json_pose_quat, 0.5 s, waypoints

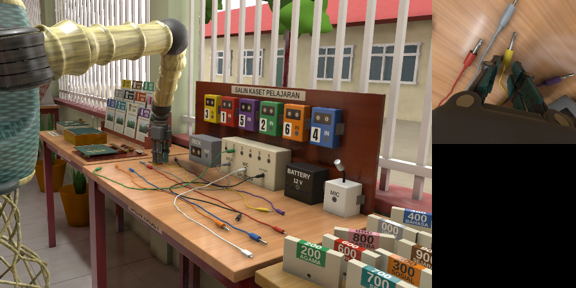R 827 153 33, -1 1 -100, 99 14 0, 26. Base. Camera -325 -1123 425, 76 63 -18, 64 -76 3
{"arm": {"position": [0.827, 0.153, 0.033], "rotation": [0.005, -0.656, -0.755, -0.001], "gripper": 0.026}, "base": [0.000, 0.000, 0.000]}

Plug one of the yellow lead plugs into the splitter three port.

{"arm": {"position": [0.827, 0.153, 0.018], "rotation": [0.006, -0.652, -0.758, -0.002]}}
